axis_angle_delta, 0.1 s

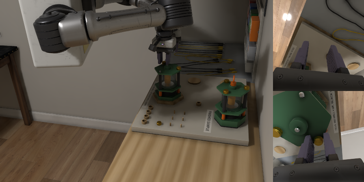R 383 134 187, 0 0 -100, -94 33 0, 24. L 424 352 153, 0 0 -100, 99 12 0, 42. Base. Camera 339 -1117 728, -6 87 -48, 100 4 -6

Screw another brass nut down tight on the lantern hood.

right position: 0.0 0.0 -0.1; rotation: 0.00 0.00 1.00 12.1; gripper: 1.4
left position: 0.0 0.0 0.0
base: 0.0 0.0 0.0
